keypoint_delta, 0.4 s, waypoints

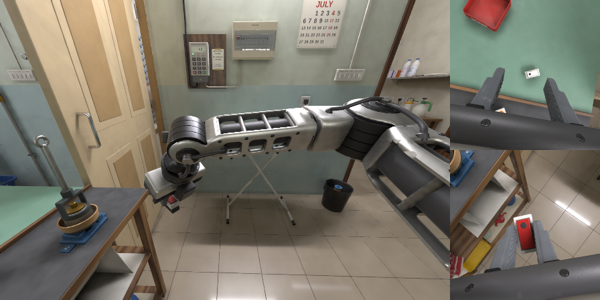R -139 257 302, -39 85 36, 68 0 73, 24. L -661 132 236, -51 86 -1, 0 1 100, 56. Base. Camera 408, 0 39 92, 100 0 0

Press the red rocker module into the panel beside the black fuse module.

R500500500516499517484500482 L500500499500499501500500501 B572497462
